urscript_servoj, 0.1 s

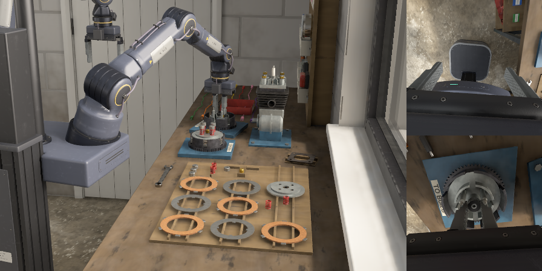R joints 11 57 -10 54 -12 64 -6, 615 -373 76, 0 0 -100, -9 -100 0, 22. L joints -47 28 -6 93 -13 74 46, 377 -20 292, 0 0 -100, 0 -100 0, 110. Torso joints 531. Base. Camera -1390 -1011 668, 90 31 -31, 33 -94 0
servoj([0.1968, 0.9898, -0.1703, 0.9501, -0.2162, 1.1140, -0.1034]) # right
rq_move(205) # right
servoj([-0.8123, 0.4811, -0.0985, 1.6155, -0.2250, 1.2888, 0.8086]) # left
rq_move(0) # left
set_torso([0.531])
set_base([0.000, 0.000, 0.0000])

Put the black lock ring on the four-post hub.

servoj([0.2000, 0.9969, -0.1705, 0.9528, -0.2162, 1.1034, -0.1037]) # right
rq_move(227) # right
set_base([0.000, 0.000, 0.0004])
